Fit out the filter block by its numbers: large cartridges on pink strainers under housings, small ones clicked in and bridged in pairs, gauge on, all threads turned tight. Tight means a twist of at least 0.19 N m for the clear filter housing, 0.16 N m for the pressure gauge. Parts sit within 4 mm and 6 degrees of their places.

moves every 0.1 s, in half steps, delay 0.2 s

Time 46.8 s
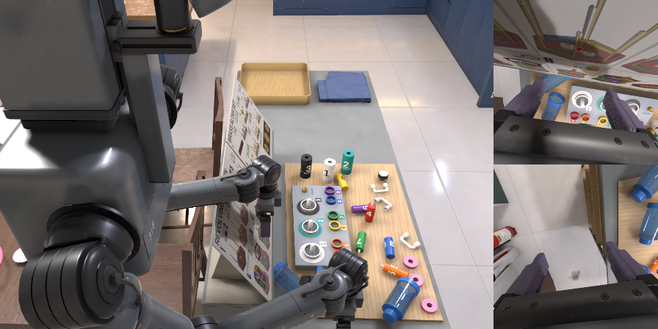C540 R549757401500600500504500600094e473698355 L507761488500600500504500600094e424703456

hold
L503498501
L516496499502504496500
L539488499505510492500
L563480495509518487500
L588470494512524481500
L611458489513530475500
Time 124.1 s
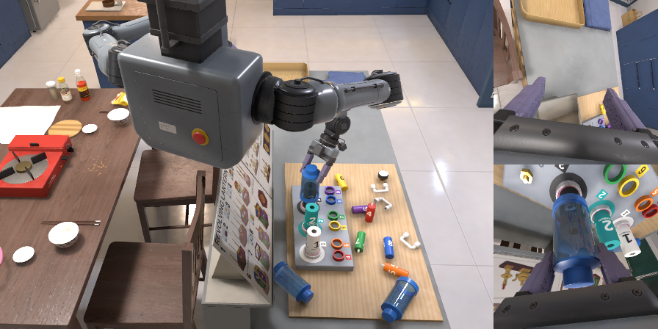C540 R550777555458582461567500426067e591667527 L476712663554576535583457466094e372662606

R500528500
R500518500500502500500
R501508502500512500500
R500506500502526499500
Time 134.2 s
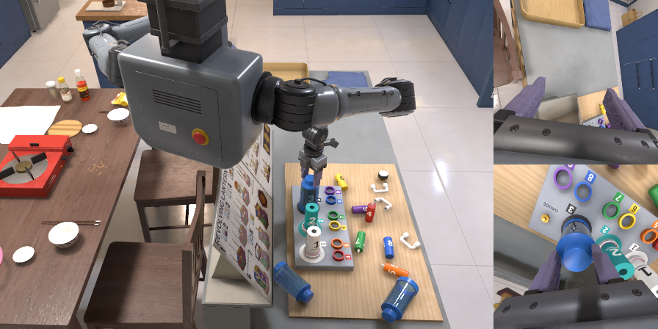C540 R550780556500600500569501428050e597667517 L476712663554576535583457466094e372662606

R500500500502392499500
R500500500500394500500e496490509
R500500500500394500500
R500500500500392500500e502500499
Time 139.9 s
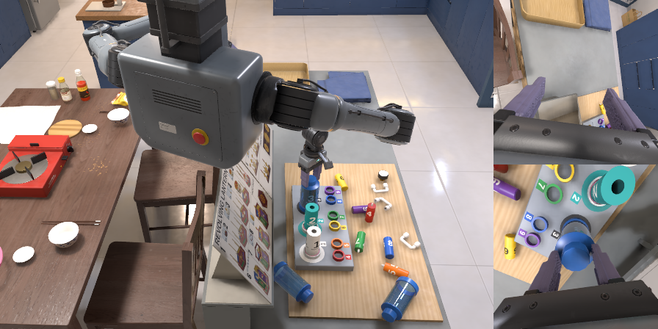C540 R550780556500600500430500428050e596682506 L476712663554576535583457466094e372662606

R500500500502392499500
R500500500502392499500e503480512
R500500500500392500500
R500498500500392500500
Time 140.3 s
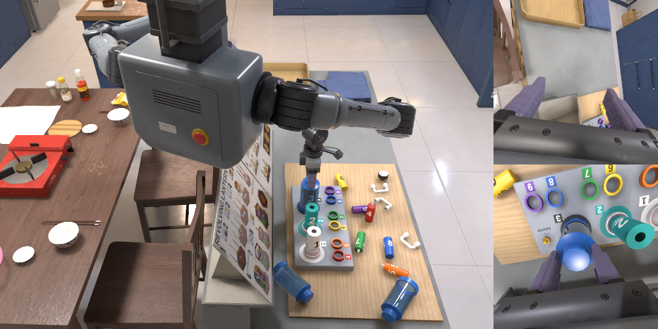C540 R550780556500600500505500400050e597679509 L476712663554576535583457466094e372662606

R499500498500392500500
R500500500500394500500e501480516
R500500500500394500500
R500498500500392500500
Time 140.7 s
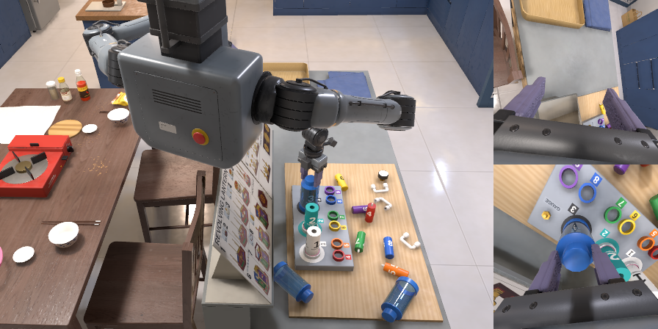C540 R550780556500600500576500436050e597675511 L476712663554576535583457466094e372662606

R500500500500392500500
R501500502500392500500e499478517
R500500500500392500500
R500500500500392500500
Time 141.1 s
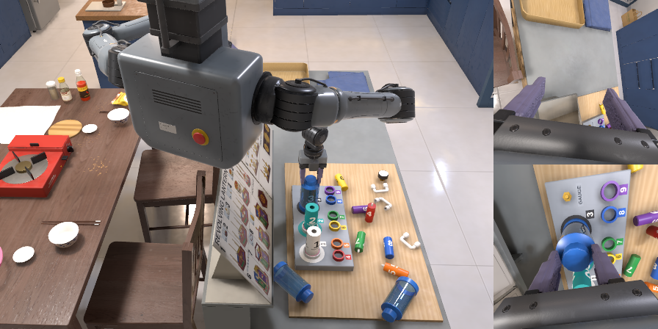C540 R550780556500600500599500511050e597671515 L476712663554576535583457466094e372662606

R500500500500394500500
R500500500500394500500e497474518
R500500500501394502485
R500500500500402500500
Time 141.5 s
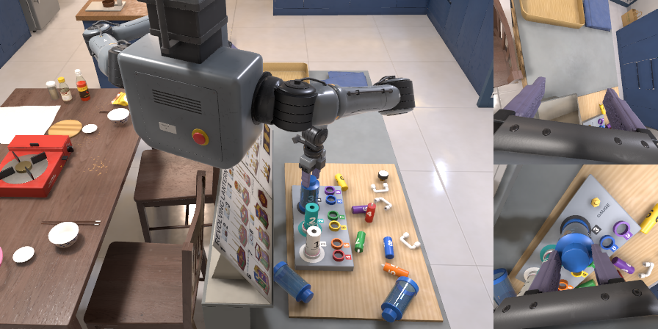C540 R550780556500600500560500580050e597667518 L476712663554576535583457466094e372662606

R500500500500424500500
R498500501500486500500
R501500502502550499500
R501500502500588500500
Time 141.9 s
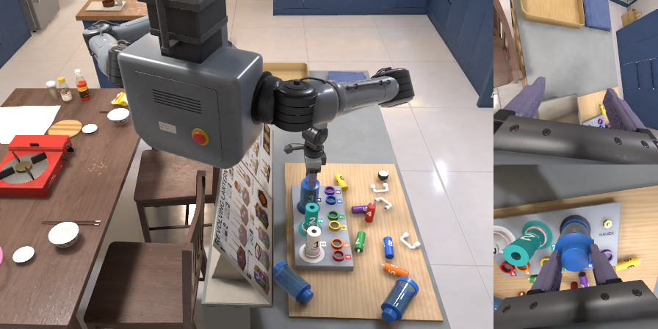C540 R550780556500600500493500600041e596662522 L476712663554576535583457466094e372662606

R501500502500604500494e505520482
R501500502500608500500
R501500502500608500500
R501500502500608500500e504518483
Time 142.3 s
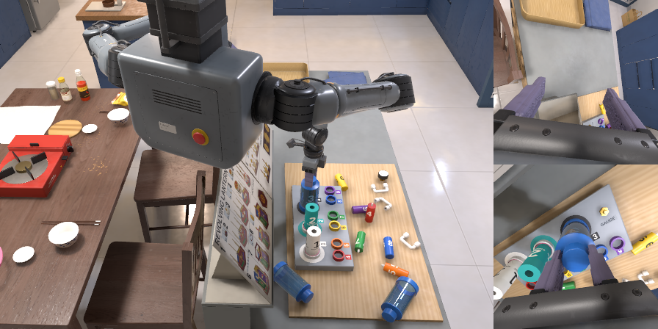C540 R550780556500600500547500588040e597666519 L476712663554576535583457466094e372662606

R501500502500608500500
R501500502500608500500
R500500500500608500500
R500500500500608500500e500516488
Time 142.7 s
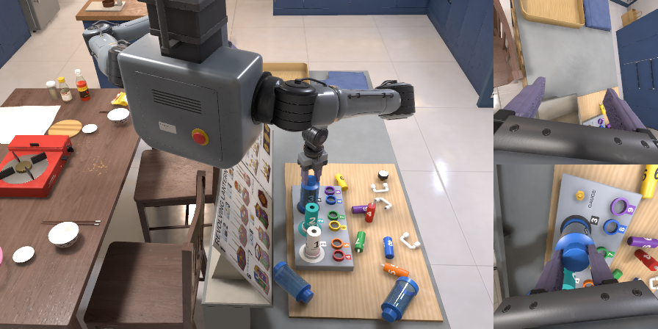C540 R550781556500600500597500526040e597670516 L476712663554576535583457466094e372662606

R500500500500608500500
R498500501500606500500
R498500501500606500500
R498500501500608500500
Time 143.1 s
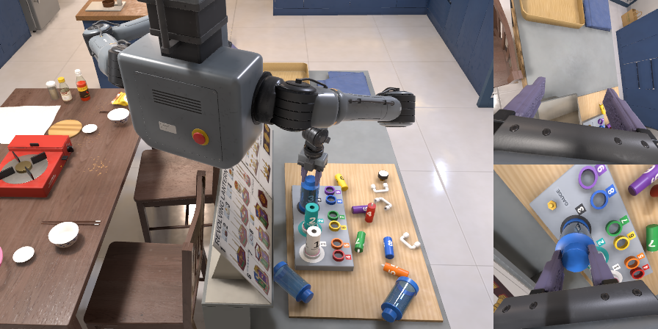C540 R550781556500600500585500447040e597674512 L476712663554576535583457466094e372662606

R498500501500608500500e498516489
R498500501500608500500
R498500501500608500500
R499500503500608500500e498514489
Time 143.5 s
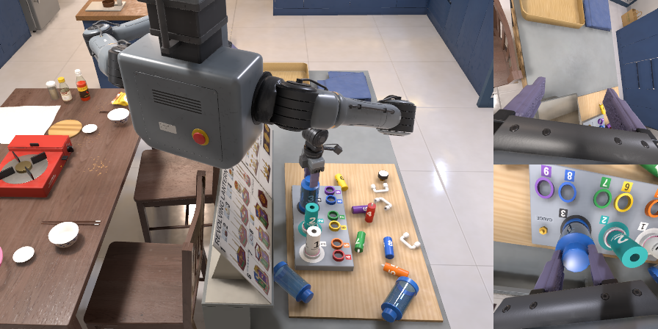C540 R550781556500600500520500402040e597678509 L476712663554576535583457466094e372662606

R499500503501608502500
R499500503501608502500
R499500503501608502500
R499500503501608502500e497512492
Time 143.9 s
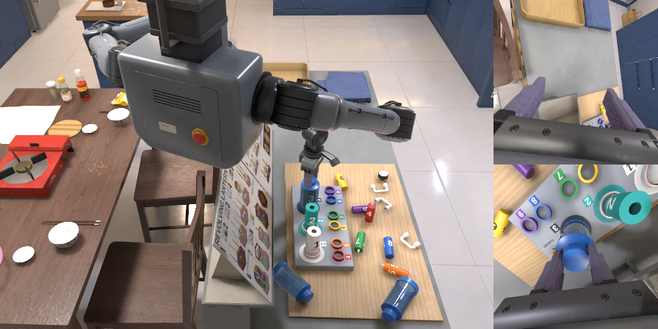C540 R550781556500600500442500419040e596682506 L476712663554576535583457466094e372662606

R499500503501608502500
R499500503501608502500
R499500503501606502500
R499500503501596502500
